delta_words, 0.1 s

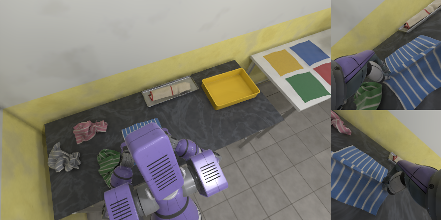R -23 1193 445, -3 100 8, -36 -9 93, 0, tips 14 42 123, 22 52 126, 4 51 125, -13 47 121. L -239 1192 358, -3 100 8, 37 9 -93, 0, tips 16 -42 124, 23 -54 127, 7 -51 125, -13 -47 122. Base. Camera 1308, 0 87 49, 100 0 0

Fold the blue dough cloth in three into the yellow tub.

R left 5 up 41 away 14 tipaway 3 tipleft 1t505531483i496474487m501490495r500500500 L left 7 up 41 away 15 tipaway 2 tipleft 1t504464480i496525487m498512494r500500500 B500500500
